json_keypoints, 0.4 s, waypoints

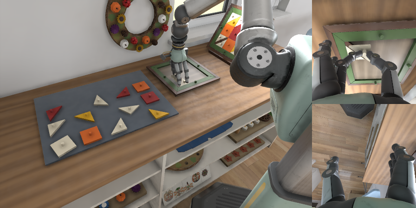R 424 -139 247, -1 -1 -100, 47 88 -1, 126, tips 0 -75 145, 23 74 147, 0 74 147, -23 74 147. L 394 492 61, 1 -1 -100, 79 61 0, 7, tips 0 14 144, 23 -82 143, 0 -10 146, -23 -78 145. Base. Camera -505 401 646, 73 15 -67, 23 -97 3
{"right": {"points": [425.1, -138.0, 366.7, 389.4, -203.3, 247.6, 458.5, -74.6, 245.9], "thumb": [0.0, -75.3, 145.1], "index": [23.0, 73.7, 146.7], "middle": [0.0, 73.7, 146.7], "ring": [-23.0, 73.7, 146.7]}, "left": {"points": [392.7, 494.1, 181.2, 404.3, 500.7, 61.2, 382.9, 484.3, 61.3], "thumb": [0.0, 14.4, 144.4], "index": [23.0, -82.5, 143.4], "middle": [0.0, -10.3, 146.2], "ring": [-23.0, -77.6, 144.8]}, "base": [0.0, 0.0, 0.000]}

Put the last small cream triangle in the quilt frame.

{"right": {"points": [425.3, -137.8, 366.7, 389.5, -203.1, 247.6, 458.6, -74.4, 245.8], "ring": [-23.0, 73.6, 146.8]}, "left": {"points": [391.4, 495.1, 172.4, 400.2, 499.6, 52.4, 384.3, 487.5, 52.4], "thumb": [0.0, 7.1, 141.2], "index": [23.0, -82.1, 143.6], "middle": [0.0, 1.6, 140.3], "ring": [-23.0, -78.4, 144.7]}}
